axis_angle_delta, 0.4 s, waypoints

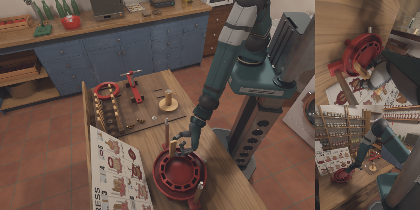R 369 486 115, 83 27 -49, -51 72 -47, 23, tips 15 21 125, 15 73 125, 7 43 70. Base. Camera 330 877 774, 18 -68 -71, -98 -21 -5

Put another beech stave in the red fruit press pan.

position: 0.0 0.0 0.8; gripper: 2.2; thumb: 0.0 0.1 0.0; index: 0.0 -0.1 0.0; middle: 0.0 0.0 0.3
base: 0.0 0.0 0.0
